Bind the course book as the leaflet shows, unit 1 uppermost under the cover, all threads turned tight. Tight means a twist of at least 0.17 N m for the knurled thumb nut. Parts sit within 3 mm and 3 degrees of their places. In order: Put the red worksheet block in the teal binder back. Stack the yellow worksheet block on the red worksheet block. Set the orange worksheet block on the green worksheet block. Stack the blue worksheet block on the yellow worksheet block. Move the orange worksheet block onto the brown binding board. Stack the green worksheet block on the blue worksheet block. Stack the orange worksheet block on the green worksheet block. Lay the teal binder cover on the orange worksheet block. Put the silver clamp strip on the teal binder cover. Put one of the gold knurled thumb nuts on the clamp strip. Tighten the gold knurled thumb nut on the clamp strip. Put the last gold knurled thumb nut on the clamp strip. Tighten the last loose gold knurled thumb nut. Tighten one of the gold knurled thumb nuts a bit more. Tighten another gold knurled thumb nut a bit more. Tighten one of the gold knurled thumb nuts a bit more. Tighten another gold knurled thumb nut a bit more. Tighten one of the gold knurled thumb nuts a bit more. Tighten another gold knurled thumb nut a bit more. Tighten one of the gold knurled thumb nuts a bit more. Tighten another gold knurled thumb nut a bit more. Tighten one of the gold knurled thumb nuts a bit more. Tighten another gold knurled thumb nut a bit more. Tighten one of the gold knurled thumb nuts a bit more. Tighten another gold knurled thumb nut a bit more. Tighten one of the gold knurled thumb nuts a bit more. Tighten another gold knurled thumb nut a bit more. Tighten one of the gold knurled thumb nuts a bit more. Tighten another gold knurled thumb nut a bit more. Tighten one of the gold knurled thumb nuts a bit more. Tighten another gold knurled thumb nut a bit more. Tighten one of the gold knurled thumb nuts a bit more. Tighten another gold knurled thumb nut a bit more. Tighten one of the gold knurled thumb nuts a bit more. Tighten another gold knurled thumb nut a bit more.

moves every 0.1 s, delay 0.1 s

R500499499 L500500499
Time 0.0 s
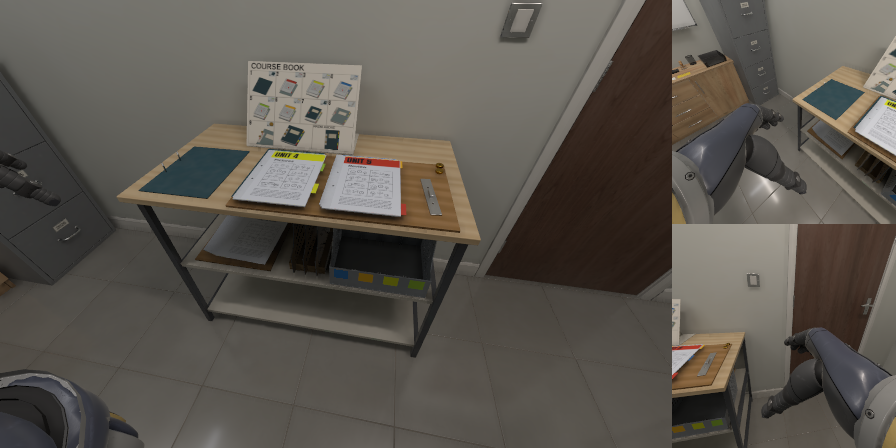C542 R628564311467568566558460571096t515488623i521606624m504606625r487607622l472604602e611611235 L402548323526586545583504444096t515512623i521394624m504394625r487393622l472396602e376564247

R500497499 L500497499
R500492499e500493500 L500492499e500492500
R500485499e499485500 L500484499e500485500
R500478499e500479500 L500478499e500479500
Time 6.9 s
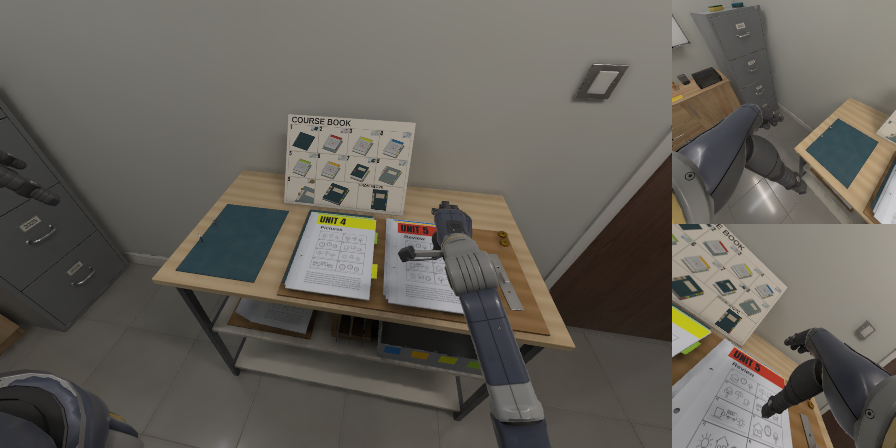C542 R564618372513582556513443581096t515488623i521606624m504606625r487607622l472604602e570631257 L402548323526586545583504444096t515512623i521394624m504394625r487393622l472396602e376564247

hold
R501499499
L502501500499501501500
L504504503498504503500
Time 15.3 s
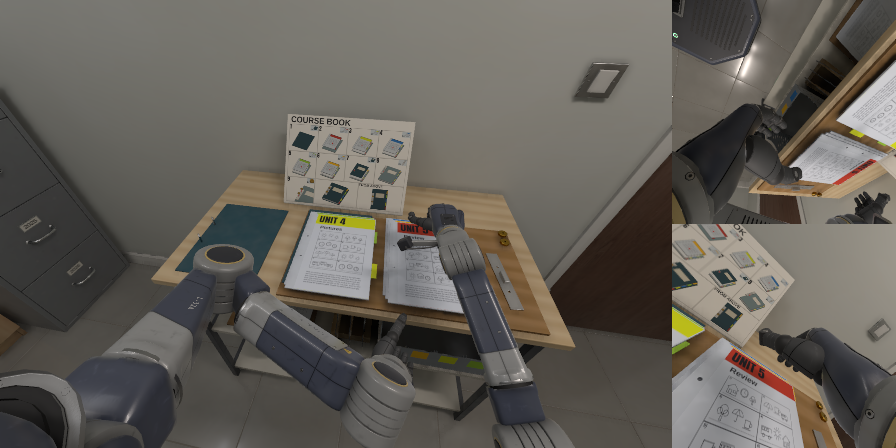C542 R567627390513582555512443581000t574569591i521567626m504567625r487566622l469581611e571626267 L530631312548526584513403522061t515491624i521416626m504415625r488415622l473413609e452594318

R506522532t503500499l501496500 L501521502t500489500i500511500m500512500r500512500l500512500
R504520524l501497500 L501517501t500490500i500512500m500512500r500512500l500511500
R503515516t502500499l502497500 L500513500t500491500i500506500m500507500r500507500l500509500
R502510510t502500499l502497500 L500509500t500496500i500506500m500505500r500505500l500504500
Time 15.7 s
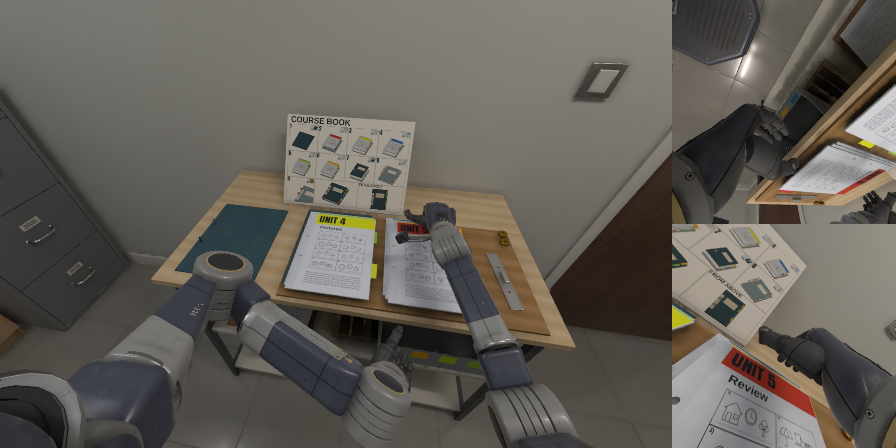C542 R569636402513582556512443581000t577569590i521567626m504567625r487566622l470576611e570621275 L530639312549526584513403522034t515478625i521429626m504429625r488429622l473427609e451596317

R500505505t501501499 Lt500497500m500503500r500503500l500503500
Rt501501499l502498500 Lm500501500
Rt500501498 Lt500491498i500505499m500503499
Rt500501499 Lt500498500i500502500m500501500
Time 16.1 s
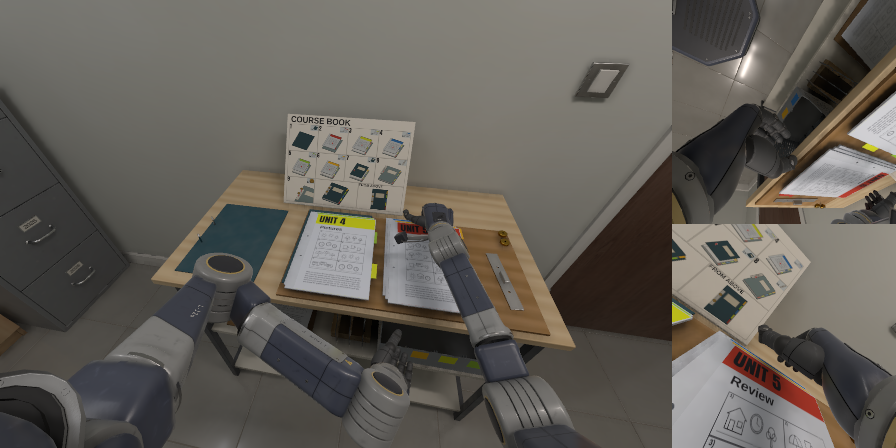C542 R569638403513582556512443581000t578570588i521567626m504567625r487566622l473574611e570620276 L530640313549526584513403522026t515474624i521433625m504432625r488432622l473430609e451596317

R500500499t499501499l501500499 Li500499500
R500505499t498501500l501500499
R500509498t498500501l502499499
R500510497t498500501l502497499
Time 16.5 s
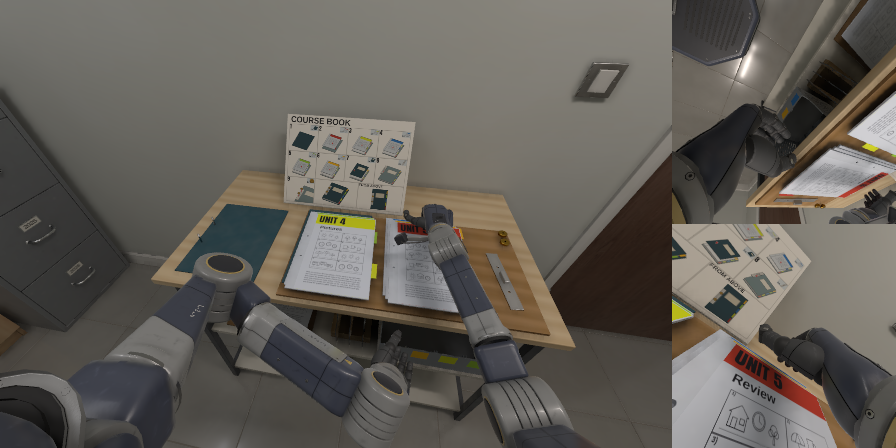C542 R569640403513582556512443581000t577571588i521567626m504567625r487566622l473573610e569620276 L531640313549526583513403522026t515474624i521433626m504432625r488432622l473430609e451596317

R499508497t498500501l502497499
R498505495t498500501l502497499
R499503494l502498499
R500502494
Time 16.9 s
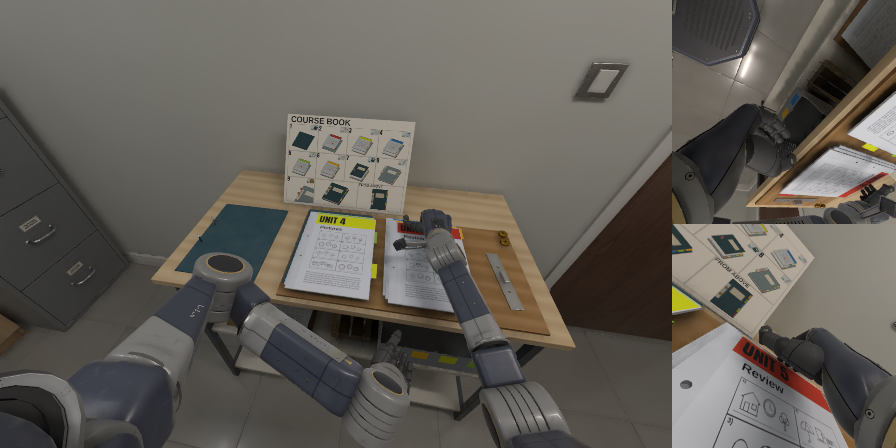C542 R569643402513582556512443581000t575571589i521568626m504568625r487566622l473569609e568621275 L531640313549526583513403522026t515474624i521433626m504432625r488432622l473430609e451596317

R500502494i499498499
Ri499496498m501498499
R499501498t501500500i499495498m501497499
Ri500494498m501496499
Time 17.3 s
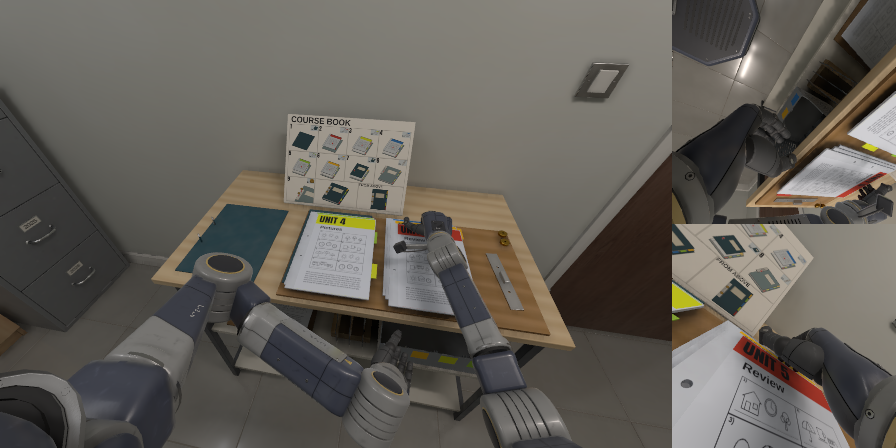C542 R569643401513582556512443581000t574571589i520567625m504568625r487566622l473568609e568623273 L531640313549526583513403522026t515474624i521433626m504432625r488432622l473430609e451596317

Ri500496500m500496500r501499500
R499500499500499500500t501499500i501498501
R499500497i501499501m499497500
R499499495i502502502m499497500
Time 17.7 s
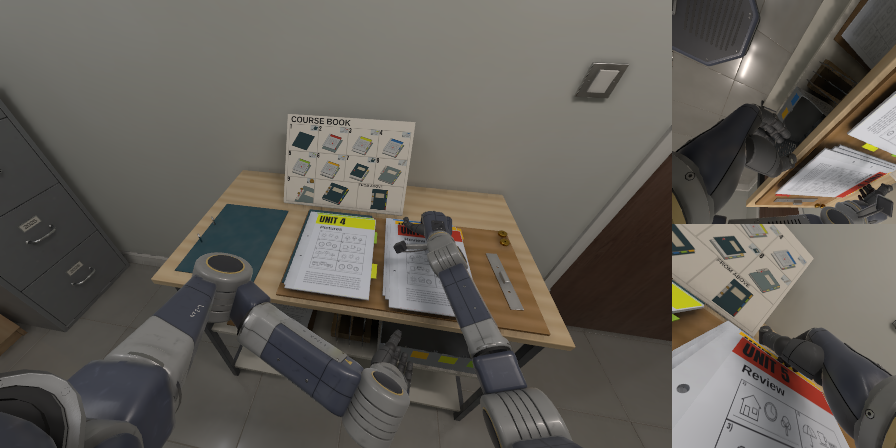C542 R569643401513582556512442581000t576570589i521566625m504566626r488565622l473568609e569623273 L531640313549526583513403522026t515474624i521433626m504432625r488432622l473430609e451596317

R498499485i501503501m499499499r499501500
R496499475i500503500
R495499471i499501499m500500498
R495499474i499499499m501500498
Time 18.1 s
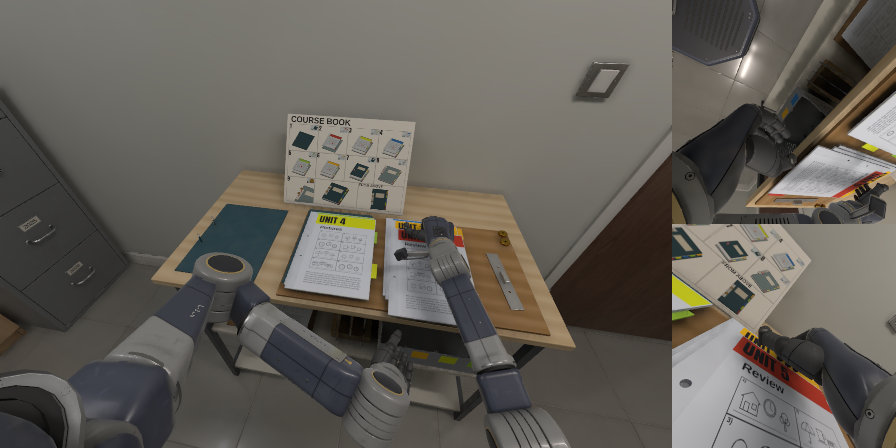C542 R567643392512582556512443581000t576570589i522569626m503567625r487566622l473568609e569628265 L530640313549526583513403522026t515474624i521433626m504432625r488432622l473430609e451596317

R497499485
Ri499498500m502500500
R499500499i499497499m501500501
Ri499495499m500500502
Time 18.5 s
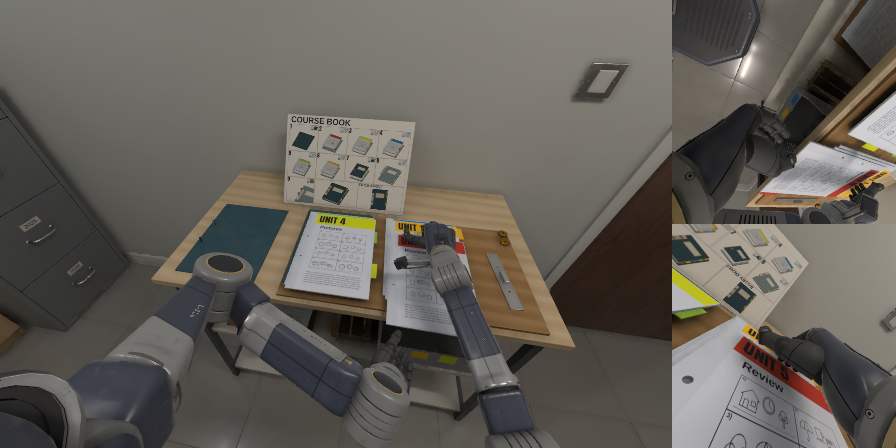C542 R567643388512582556512442581000t576570589i521568626m505567624r487566622l473568609e568630261 L531640313549526583513403522026t515474624i521433626m504432625r488432622l473430609e451596317

Ri500495498m499500502e504498501
R500499499i500494498m498499502e510496502
Ri501495499e516494503
Ri501497500m500500499e519493504
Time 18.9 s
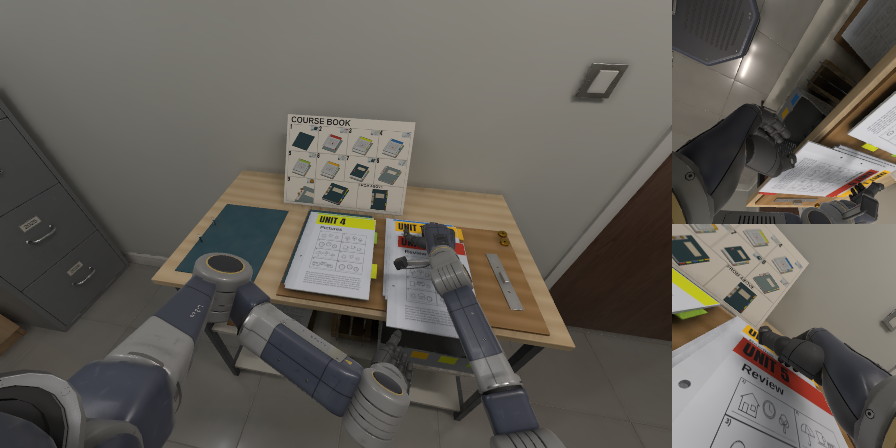C542 R567643388512582556512443581000t576570589i521565624m503567627r487566622l473568609e570629261 L531641313549526583513403522026t515474624i521433626m504432625r488432622l473430609e451596317

R500500499i502499501e520492504
Ri501502501e521490505
Ri500503501e521488505
Ri498504501e521487506
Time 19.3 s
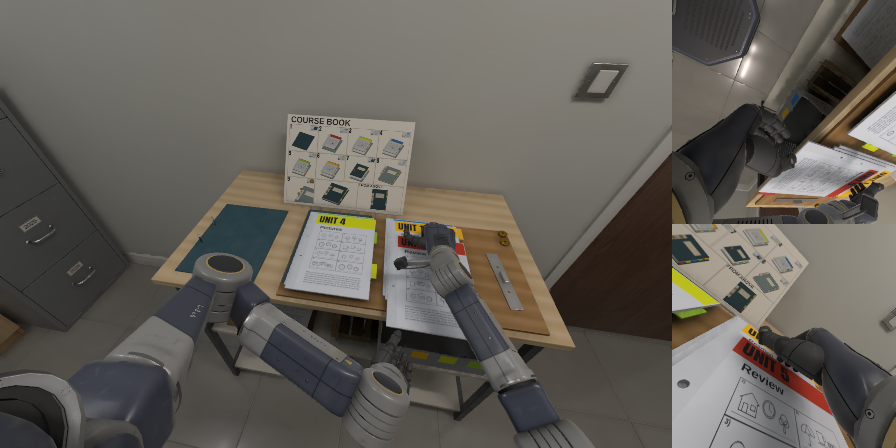C542 R567643388513582556512443581000t576570589i522567626m504568625r487566622l473568609e579626263 L530641313549526583513403522026t515474624i521433626m504432625r488432622l473430609e451597317

Ri498502500e521486507 L499500499
Ri499500499e521484508
Ri500498499e521482509
Re520480510
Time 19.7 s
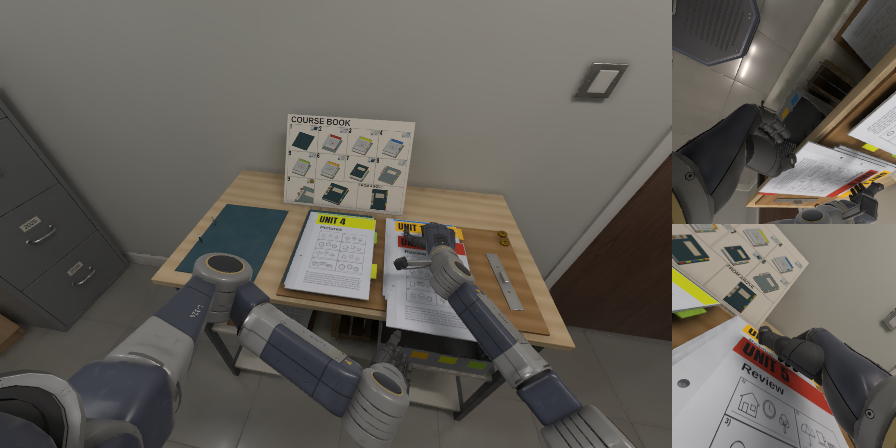C542 R567643388513582556512442581000t576570589i521568625m504568625r487566622l473568609e590618266 L530641313549526583513403522026t515474624i521433626m504432625r488432622l473430609e451597317

Re519478511
Re513483509
hold
hold
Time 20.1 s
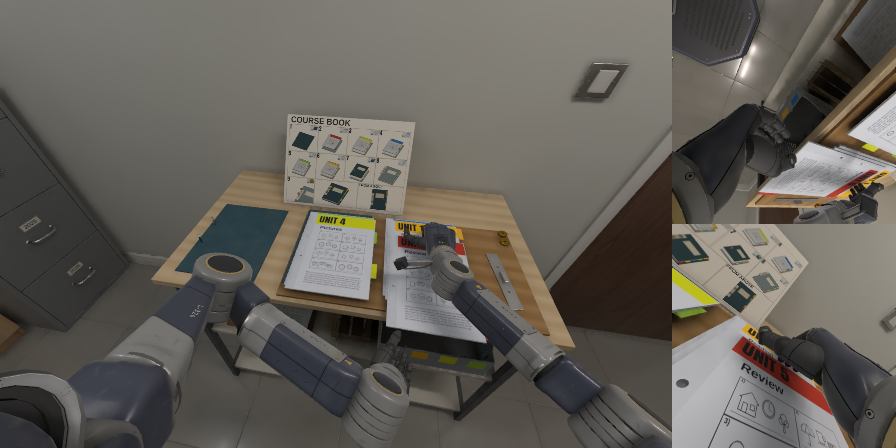C542 R567643388512582556512442581000t576570589i521567625m504568625r487566622l473568609e595612268 L530641313549526583513403522026t515474624i521433626m504432625r488432622l473430609e451596317

hold
hold
Re490511496
Re482519492
Re480520492
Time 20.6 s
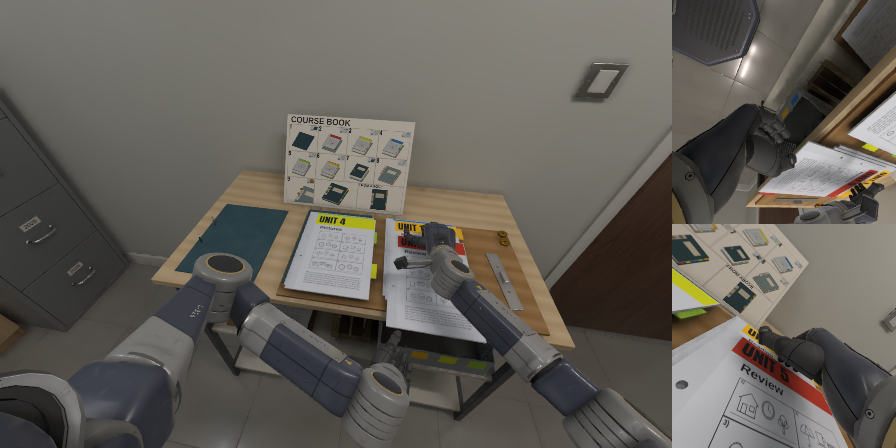C542 R566643388512582556512443581000t576570589i521567625m504568625r487566622l473568609e592616267 L530641313549526583513403522026t515474624i521433626m504432625r488432622l473430609e451597317

Re480517494
Re480516494
Re480514495
Re480513496
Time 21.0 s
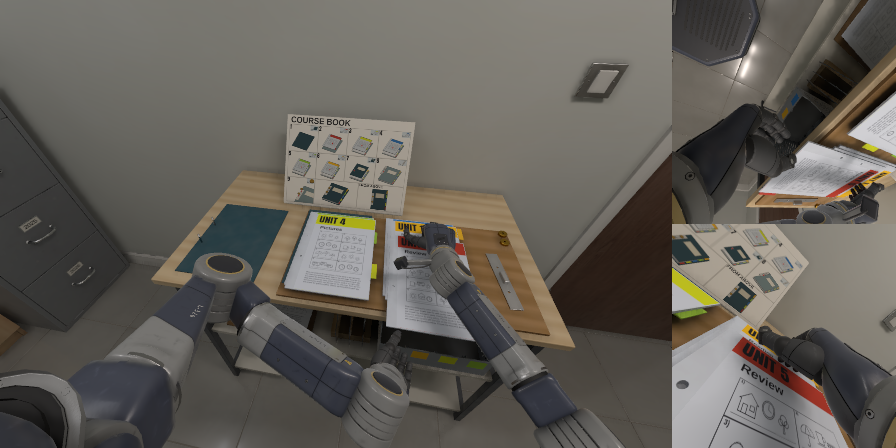C542 R567643388512582556512443581000t576570589i521567625m504568625r487566622l473568609e586622264 L530641313549526583513403522026t515474624i521432626m504432625r488432622l473430609e451596317

Re479511497
Re479509497
Re480508498
R499497499t497486512i500497499m500498499r500502500l499502500e485506499
